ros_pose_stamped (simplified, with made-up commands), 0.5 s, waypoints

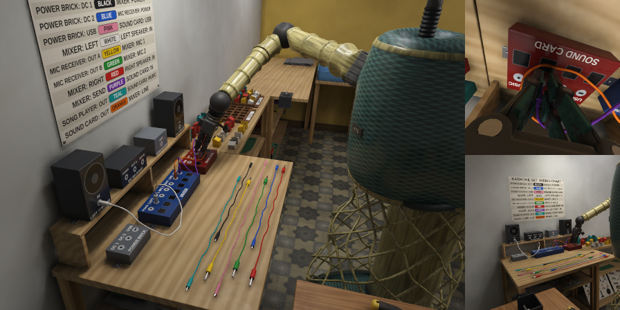R 656 -477 79, 36 -12 -93, 41 91 4, 10. Base. Camera 741 909 762, -14 -87 -46, -99 15 2
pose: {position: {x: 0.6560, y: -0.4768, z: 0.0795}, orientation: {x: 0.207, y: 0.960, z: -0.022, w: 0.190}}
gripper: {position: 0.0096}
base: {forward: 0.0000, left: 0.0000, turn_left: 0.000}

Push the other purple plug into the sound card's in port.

pose: {position: {x: 0.6557, y: -0.4768, z: 0.0657}, orientation: {x: 0.207, y: 0.960, z: -0.022, w: 0.186}}
gripper: {position: 0.0056}
base: {forward: -0.0001, left: 0.0000, turn_left: -0.001}
